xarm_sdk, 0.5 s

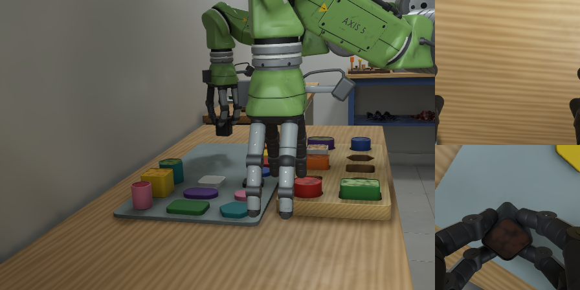R 585 -161 96, 1 0 -100, -66 75 -1, 15, tips 19 -16 146, 18 16 146, -18 16 145, -18 -16 146. L 340 459 138, 0 0 -100, 0 100 0, 126, tips 18 74 147, 18 -74 147, -18 -74 147, -18 74 147. Base. Camera 244 1045 342, 28 -93 -24, -96 -27 -5
right.set_servo_cartesian([584.9, -160.7, 95.6, -179.3, 0.5, -138.7])
right.set_gripper_position(102)
right.move_thumb(19.2, -15.6, 145.5)
right.move_index(18.4, 15.6, 145.8)
right.move_middle(-18.4, 15.9, 145.4)
right.move_ring(-18.4, -16.4, 145.5)
left.set_servo_cartesian([339.9, 459.2, 137.9, 179.9, -0.1, 180.0])
left.set_gripper_position(850)
left.move_thumb(18.4, 74.0, 146.6)
left.move_index(18.4, -74.1, 146.5)
left.move_middle(-18.4, -74.1, 146.5)
left.move_ring(-18.4, 74.1, 146.5)
base.move(0.0, 0.0, 0.0)

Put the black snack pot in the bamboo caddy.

right.set_servo_cartesian([496.6, -69.4, 102.9, -179.7, -0.1, -137.4])
right.set_gripper_position(3)
right.move_thumb(18.8, -5.1, 141.5)
right.move_index(18.4, -1.3, 139.4)
right.move_middle(-18.4, 0.6, 139.4)
right.move_ring(-18.4, 0.0, 138.7)
left.set_servo_cartesian([340.2, 459.1, 137.9, 179.9, -0.1, 180.0])
